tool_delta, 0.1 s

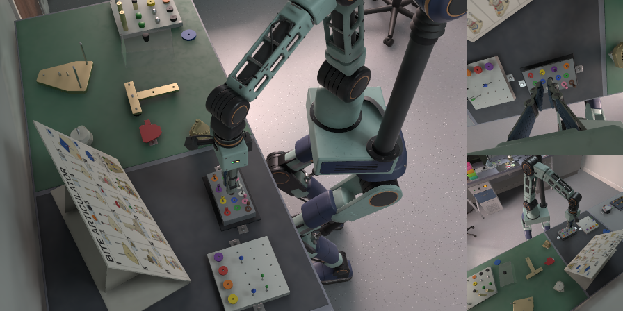R -23 1042 687, 0 100 0, -31 0 95, 12. Base. Camera 1138, -1 80 60, 100 1 0

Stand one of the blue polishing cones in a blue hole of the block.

R509459495500500500505 B500500500
